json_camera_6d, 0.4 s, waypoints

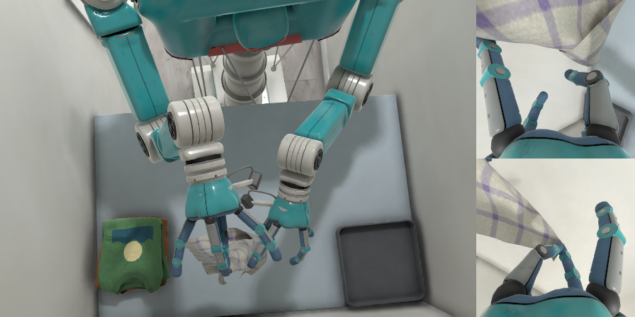R -19 155 571, 20 98 5, -13 8 -99, 0, tips 0 6 120, 76 0 121, 0 9 127, -75 0 122. L 91 192 789, -12 93 34, -70 -32 64, 42, tips 0 28 123, 95 0 110, 0 -28 123, -96 0 109. Base. Camera 1932, 0 -13 -99
{"right": {"position": [-0.019, 0.155, 0.571], "rotation": [0.971, -0.193, -0.143, -0.130, 0.078, -0.988], "gripper": 0.000, "thumb": [0.000, 0.006, 0.120], "index": [0.076, 0.000, 0.121], "middle": [0.000, 0.009, 0.127], "ring": [-0.075, 0.000, 0.122]}, "left": {"position": [0.091, 0.192, 0.789], "rotation": [-0.704, 0.160, -0.692, -0.700, -0.318, 0.640], "gripper": 0.042, "thumb": [0.000, 0.028, 0.123], "index": [0.095, 0.000, 0.110], "middle": [0.000, -0.028, 0.123], "ring": [-0.096, 0.000, 0.109]}, "base": [0.000, 0.000, 0.000]}

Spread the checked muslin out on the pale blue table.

{"right": {"position": [-0.019, 0.155, 0.571], "rotation": [0.971, -0.194, -0.142, -0.130, 0.077, -0.989], "gripper": 0.000, "thumb": [0.000, 0.033, 0.092], "index": [0.076, 0.000, 0.121], "middle": [0.000, -0.039, 0.070], "ring": [-0.076, 0.000, 0.121]}, "left": {"position": [0.104, 0.150, 0.784], "rotation": [-0.590, 0.152, -0.793, -0.788, -0.324, 0.524], "gripper": 0.042, "thumb": [0.000, 0.028, 0.123], "index": [0.097, 0.000, 0.108], "middle": [0.000, -0.028, 0.123], "ring": [-0.096, 0.000, 0.109]}, "base": [0.000, 0.000, 0.000]}
